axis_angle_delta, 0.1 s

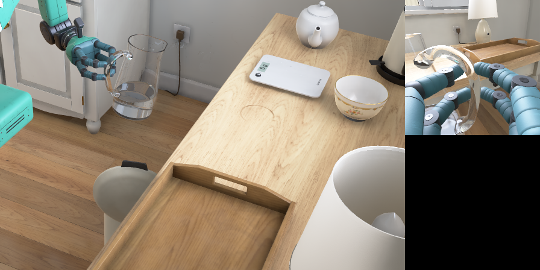R 413 -154 899, -46 -89 -1, -89 46 -5, 10, tips 17 -17 147, 18 9 145, -18 15 146, -18 -8 145. Camera -852 -851 1773, 76 25 -60, 37 -92 9

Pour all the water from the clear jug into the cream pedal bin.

position: 0.0 4.4 -3.0; rotation: 0.33 0.36 -0.87 4.6; gripper: 0.0; thumb: 0.4 3.3 -1.9; index: -0.7 -3.1 -1.9; middle: -0.6 -4.4 -3.1; ring: -0.7 2.4 -1.3
